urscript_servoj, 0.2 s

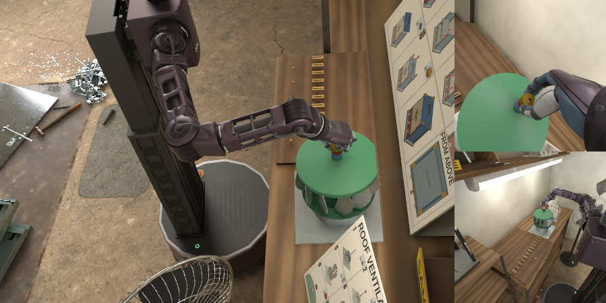R joints 72 84 -62 88 95 -64 -3, 480 -439 274, -2 10 -99, 99 13 -1, 21, tips 14 22 104, 20 54 105, 6 56 104, -8 33 52, -17 34 46. Torso joints 762. Base. Camera 379 -1284 1356, -13 62 -77, 98 -2 -18
servoj([1.2492, 1.4604, -1.0735, 1.5360, 1.6613, -1.1141, -0.0526])
rq_move(190)
set_thumb([0.014, 0.022, 0.104])
set_index([0.020, 0.054, 0.105])
set_middle([0.006, 0.056, 0.104])
set_ring([-0.008, 0.033, 0.052])
set_little([-0.017, 0.034, 0.046])
set_torso([0.762])
set_base([0.000, 0.000, 0.0000])

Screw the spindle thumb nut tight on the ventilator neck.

servoj([1.2138, 1.5309, -1.0877, 1.7170, 1.3829, -1.0411, 0.6782])
rq_move(237)
set_thumb([0.014, 0.036, 0.100])
set_index([0.019, 0.048, 0.104])
set_middle([0.005, 0.050, 0.102])
set_ring([-0.008, 0.033, 0.050])
set_little([-0.017, 0.034, 0.044])
set_base([0.000, 0.000, -0.0001])
